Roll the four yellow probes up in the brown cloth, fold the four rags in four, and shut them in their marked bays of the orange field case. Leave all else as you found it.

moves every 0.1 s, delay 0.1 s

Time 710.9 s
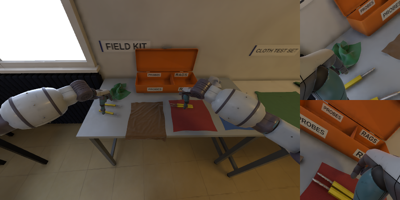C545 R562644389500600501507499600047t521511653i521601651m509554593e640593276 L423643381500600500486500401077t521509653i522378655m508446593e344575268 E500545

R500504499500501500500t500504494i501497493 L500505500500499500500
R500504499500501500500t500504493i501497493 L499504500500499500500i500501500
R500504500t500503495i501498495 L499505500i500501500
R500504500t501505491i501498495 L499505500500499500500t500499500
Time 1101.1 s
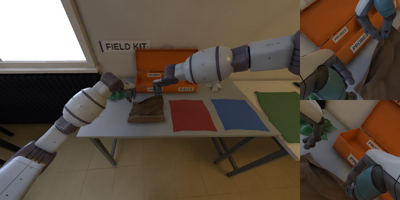C545 R513633395502600494466507594000t523555651i530571654m506566653e609524319 L465637390501600502463502407020t521462653i530421655m506421655e383617282 E500545

R501500500
L500500500t500501500
hold
hold
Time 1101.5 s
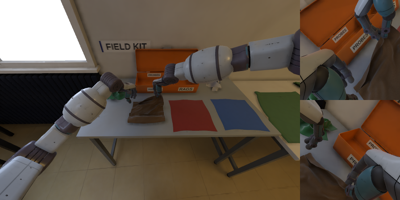C545 R513633395502600493466507594000t523555651i530571654m506566653e609524319 L465637390501600502463502407029t522467653i530417655m506417655e383617282 E500545

hold
hold
hold
hold
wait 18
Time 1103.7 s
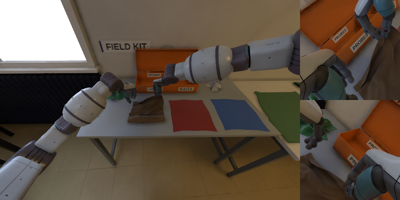C545 R513633395502600493466507594000t523555651i530571654m506566653e609524319 L465637390501600502463502407030t522467653i530417655m506417655e383617282 E500545

hold
hold
hold
hold
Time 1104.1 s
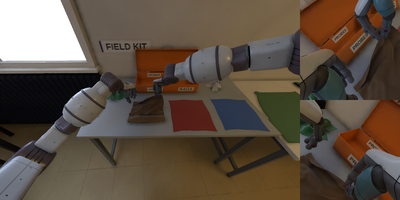C545 R513633395502600493466507594000t523555651i530571654m506566653e609524319 L465637390501600502463502407030t522467653i530417655m506417655e383617282 E500545

hold
hold
hold
hold
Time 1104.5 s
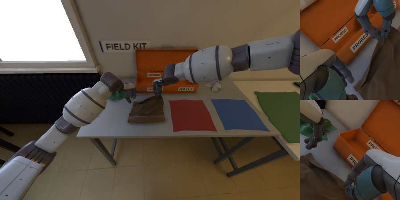C545 R513633395502600493466507594000t523555651i530571654m506566653e609524319 L465637390501600502463502407030t522467653i530417655m506417655e383617282 E500545

L501501500
L502501501
L504502501500499500500m500499500
L505502501
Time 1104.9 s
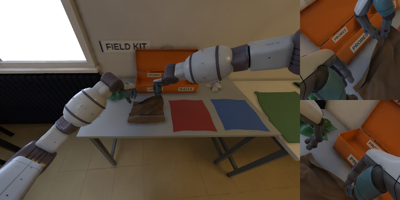C545 R513633395502600493466507594000t523555651i530571654m506566653e609524319 L466637391501600502463502407030t522467653i530417655m506417655e383617282 E500545

L506503501501498500500
L505502502t500501500i500499500
L505502501501498500500
L505502501
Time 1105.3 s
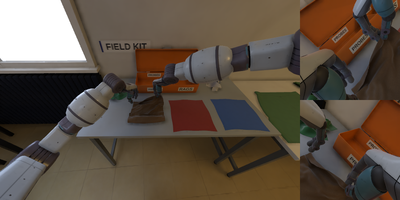C545 R513633395502600493466507594000t523555651i530571654m506566653e609524319 L468638391501600503465503406031t522468653i530416655m506416655e385618283 E500545

L506503501500498499500
L506502502
L505502502501498500500t500501500m500499500
L505502502
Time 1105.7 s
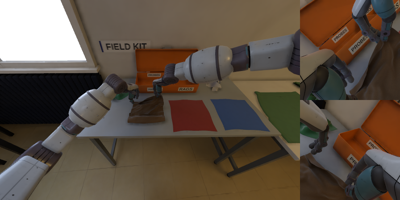C545 R513633395502600493466507594000t523555651i530571654m506566653e609524319 L470639392501600503467503406031t521468653i530416655m506416655e387619283 E500545

Rm501495497 L505502501501498500500
L505502501
L505503501501498500500i500499500
L506502502
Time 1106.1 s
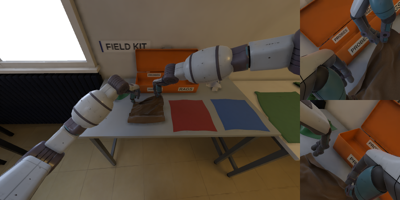C545 R513633395502600493466507594000t523555651i530571654m506566653e609524319 L472640392501600504469504405033t521469653i530416655m506415655e389620283 E500545

L506502501501499500500
L506502501501498500500
L505503501
L505502502500498499500t500501500m500499500
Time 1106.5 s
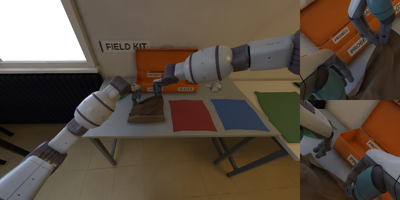C545 R513633395502600493466507594000t523555651i530571654m506566653e609524319 L475641393501600506472506404033t521469653i530415655m506415655e391622284 E500545

L505502502
L506503501501499500500
L506503501501498500500
L506503501501498500500i499499500
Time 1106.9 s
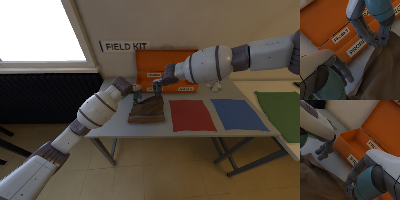C545 R513633395502600493466507594000t523555651i530571654m506566652e609524319 L477642393501600506474506404034t521469653i530415655m506414655e393623284 E500545

L505502501501498500500
L505502501i500499500
L505502501501499500500
L505503502501498500500
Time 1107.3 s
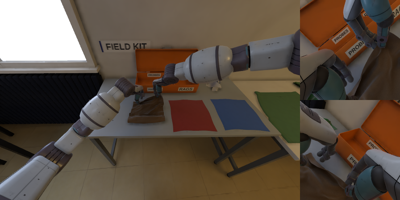C545 R513633395502600493466507594000t523555651i530571654m506566652e609524319 L479643394502600507476507403035t521469653i530414655m506414655e396624284 E500545

L505503502
L505503502
L505503501500499500500
L505504501
